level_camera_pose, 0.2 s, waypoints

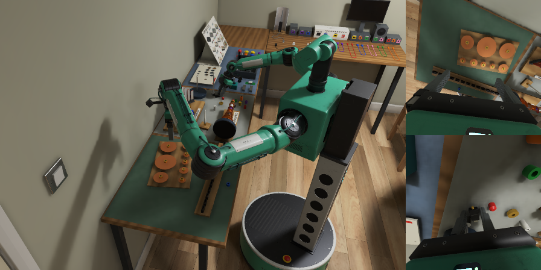R 128 1095 1850, -35 93 -13, 36 0 -93, 32. L -125 833 1095, 0 100 0, 5 0 100, 110. Base. Camera 1116, 0 62 78, 100 -1 0
R532774712465593487536500407032 L469708524500600500505500600110 B500500500

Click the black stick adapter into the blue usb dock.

R531775712465593487536500407032
